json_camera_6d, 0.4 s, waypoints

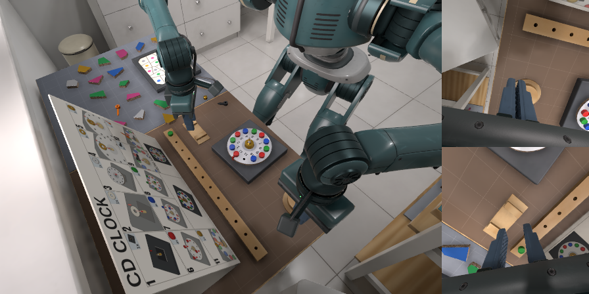R -83 -70 676, 6 58 81, -3 81 -58, 25. L 156 134 477, 6 59 80, -57 -64 51, 3. Base. Camera 1332, -6 -58 -81
{"right": {"position": [-0.083, -0.070, 0.676], "rotation": [0.998, -0.009, -0.070, -0.033, 0.815, -0.579], "gripper": 0.025}, "left": {"position": [0.156, 0.134, 0.477], "rotation": [-0.818, 0.489, -0.302, -0.572, -0.641, 0.512], "gripper": 0.003}, "base": [0.000, 0.000, 0.000]}

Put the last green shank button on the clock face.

{"right": {"position": [-0.149, -0.062, 0.698], "rotation": [0.996, -0.094, -0.003, 0.075, 0.809, -0.583], "gripper": 0.025}, "left": {"position": [0.156, 0.134, 0.478], "rotation": [-0.818, 0.491, -0.300, -0.572, -0.641, 0.512], "gripper": 0.007}, "base": [0.000, 0.000, 0.000]}
